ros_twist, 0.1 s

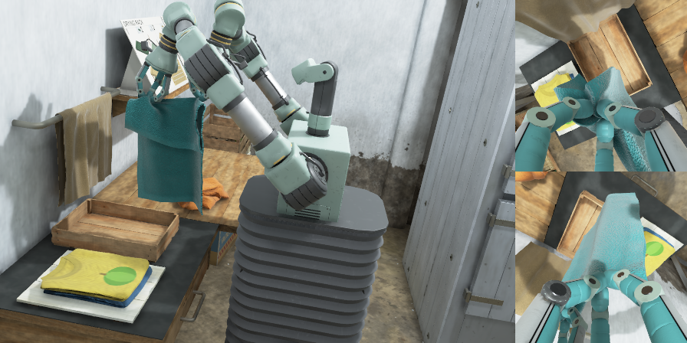R 366 16 1300, 25 0 -97, -1 100 0, 0, tips 0 -1 146, 5 6 148, -10 5 143. L 523 16 1276, 35 0 -94, 0 -100 1, 7, tips 0 3 146, 8 -12 145, -15 -4 143. Base. Camera 51 1342 1593, 9 -93 -35, -98 -14 11

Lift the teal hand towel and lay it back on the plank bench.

right_twist: {linear: {x: 0.022, y: 0.002, z: -0.004}, angular: {x: 0.00, y: 0.00, z: 0.00}}
right_gripper: {position: 0.031}
right_thumb: {thumb_x: 0.000, thumb_y: 0.000, thumb_z: 0.000}
right_index: {index_x: 0.000, index_y: 0.000, index_z: 0.000}
right_middle: {middle_x: 0.000, middle_y: 0.000, middle_z: 0.000}
left_twist: {linear: {x: 0.021, y: 0.006, z: -0.003}, angular: {x: 0.00, y: 0.00, z: 0.00}}
left_gripper: {position: 0.022}
left_thumb: {thumb_x: 0.000, thumb_y: 0.000, thumb_z: 0.000}
left_index: {index_x: 0.000, index_y: 0.000, index_z: 0.000}
left_middle: {middle_x: 0.000, middle_y: 0.000, middle_z: 0.000}
cmd_vel: {linear: {x: 0.000, y: 0.000}, angular: {z: 0.00}}
